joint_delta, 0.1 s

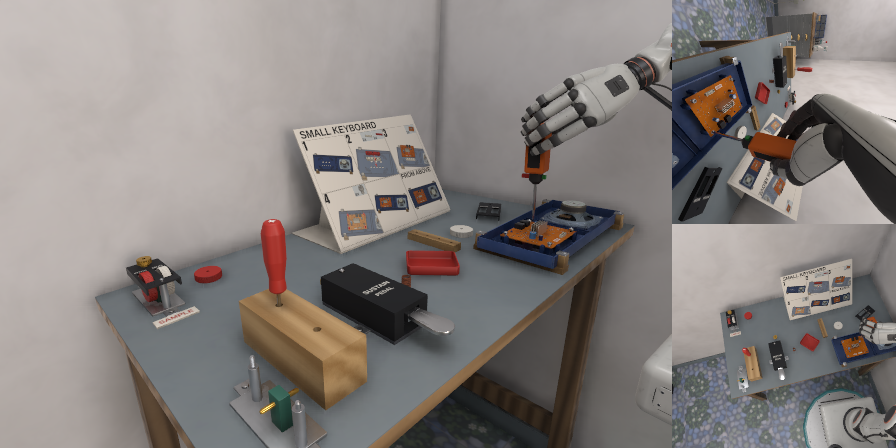R joints 45 -4 118 29 100 148, 514 -133 218, 78 10 -61, -15 99 -3, 36, tips 20 36 176, 30 93 178, 6 94 177, -17 93 173, -39 99 155. Torso joints 441. Camera 55 762 364, 77 -55 -33, -59 -80 -4

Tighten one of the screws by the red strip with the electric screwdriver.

R500504505504494495485t497532490i499484495m500493498r501492498l500500500
